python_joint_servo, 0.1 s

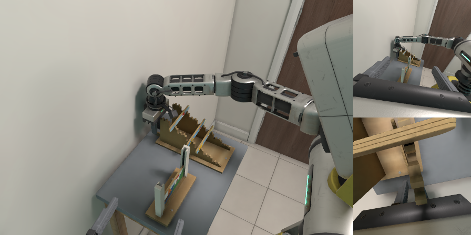R joints 79 30 -84 49 -97 84 -154, 590 -274 895, 0 0 -100, 12 99 0, 21. L joints 39 41 10 111 -61 92 -32, 380 201 1224, 12 -97 -23, -99 -11 -8, 110. Torso joints 433. Base. Camera 259 393 1685, 25 -67 -70, -92 -38 3
right.servo_j([1.378, 0.515, -1.474, 0.857, -1.697, 1.461, -2.686])
right.gripper.move(0.021)
left.servo_j([0.680, 0.714, 0.183, 1.938, -1.059, 1.608, -0.553])
left.gripper.move(0.110)
torso.move(0.433)
base.move(0.000, 0.000, 0.000)

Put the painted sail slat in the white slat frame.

right.servo_j([1.354, 0.511, -1.477, 0.847, -1.701, 1.433, -2.691])
